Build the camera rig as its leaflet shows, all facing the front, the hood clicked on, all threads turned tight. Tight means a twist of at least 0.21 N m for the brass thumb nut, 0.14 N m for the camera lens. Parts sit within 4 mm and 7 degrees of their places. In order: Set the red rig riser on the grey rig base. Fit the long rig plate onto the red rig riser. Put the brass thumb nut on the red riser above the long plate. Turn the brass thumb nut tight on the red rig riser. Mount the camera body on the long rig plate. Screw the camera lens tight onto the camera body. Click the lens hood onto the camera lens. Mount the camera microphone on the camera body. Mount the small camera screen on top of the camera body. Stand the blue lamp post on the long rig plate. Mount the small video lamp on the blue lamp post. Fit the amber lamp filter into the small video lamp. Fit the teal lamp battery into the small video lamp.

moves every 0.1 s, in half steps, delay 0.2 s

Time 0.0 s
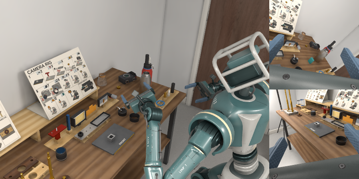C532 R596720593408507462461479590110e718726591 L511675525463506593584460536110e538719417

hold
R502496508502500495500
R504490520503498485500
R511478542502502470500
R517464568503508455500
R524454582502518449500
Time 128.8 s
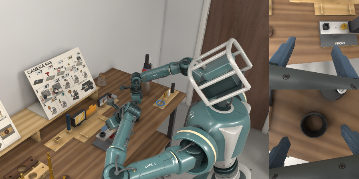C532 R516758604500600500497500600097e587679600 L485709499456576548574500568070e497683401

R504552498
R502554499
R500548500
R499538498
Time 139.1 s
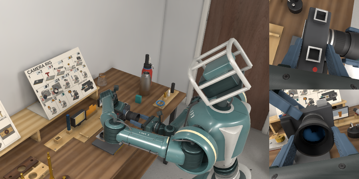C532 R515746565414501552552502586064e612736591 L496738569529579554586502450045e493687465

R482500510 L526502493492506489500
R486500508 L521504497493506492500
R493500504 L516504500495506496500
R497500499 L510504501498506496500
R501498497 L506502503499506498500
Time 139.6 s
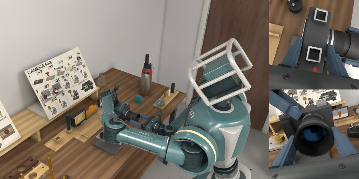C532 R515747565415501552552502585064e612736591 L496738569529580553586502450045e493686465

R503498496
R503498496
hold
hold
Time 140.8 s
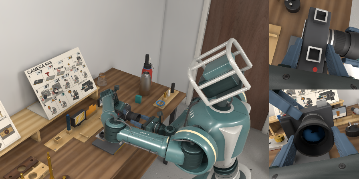C532 R516747565416501554554503584064e612737590 L497739569531580551585501448045e494687467

hold
R502500499
hold
hold
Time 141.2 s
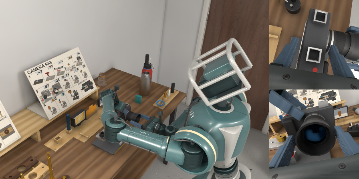C532 R516746564415501552552503585080e612737591 L497738569531580552585502447063e494687467

hold
R504500498 L500496496
R509500495499502498500 L496490493
R522500490502502499500 L491474484
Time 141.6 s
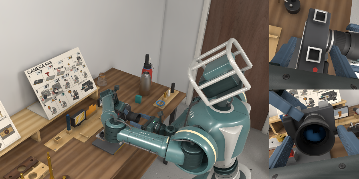C532 R516746564414500551551503586085e613736591 L497739569531580552585502447066e494687467

R538498482503502501500e511506499 L486456474
R548492483514502504462e517502502 L484436470e491462471
R548480492531500511500e524494510 L486424474
R542470507551496518500e529482520 L491430484
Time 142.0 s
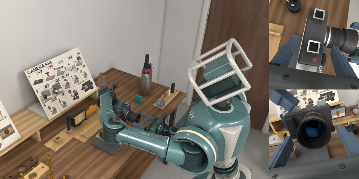C532 R522746561415499552552501585084e614737591 L494731565531580552585502447066e492684463

R533462519570492524500e531468531 L496448493
R525456525581490527500e529458537 L497472499
R526456522585490527500e526452536 L498490501
R528458519584490529500e523450533 L500498500
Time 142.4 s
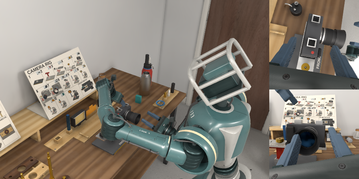C532 R530739563415467542551472581048e620734595 L493718562531580552585502447066e492677459

R528460519585490531500e521450530
R528464519583492532500e517450527
R528470519583492532500
R526474518583492532500
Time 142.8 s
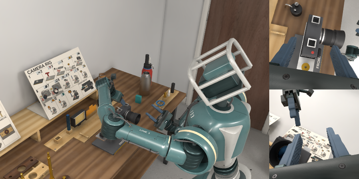C532 R536730568424435503555438555047e625723602 L493718562531580552585502447066e492676459

R522480520584490534500
R521486523583490535500
R518492524582490533500e490458515
R517500527582488533500e487454514
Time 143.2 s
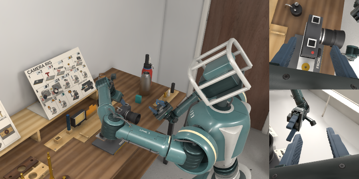C532 R542725573442433455569429516047e628713606 L493718562531580552585502447066e492676459

R514504531583488535500e483456511
R514510534583486535500
R510512535582484533500
R508516539583484532500
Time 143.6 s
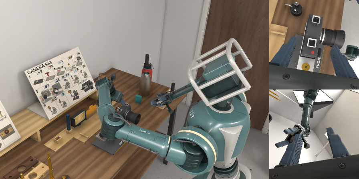C532 R545725579460462417585449483047e626703609 L493718562531580552585502447066e492676459

R508518544583482532500
R509518550582480533500
R506516553580478534500
R504516557580476534500
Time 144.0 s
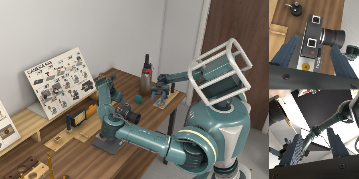C532 R547728588476512404595485474047e623694611 L493718562531580552585502447066e492676459

R504516562580476534500e512452500
R502516567581474536500e522456499
R500514571578474535500e527464499
R495512575578472535500e535472497
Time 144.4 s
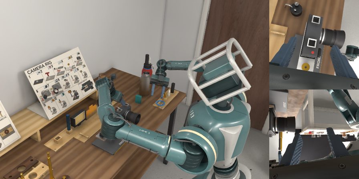C532 R548731601482561423598520493047e624685611 L493718562531580552585502447066e492676459

R493508579578472535500e538480498
R491506584577472533500e539486497
R490502590577470533500
R488500591579468532500
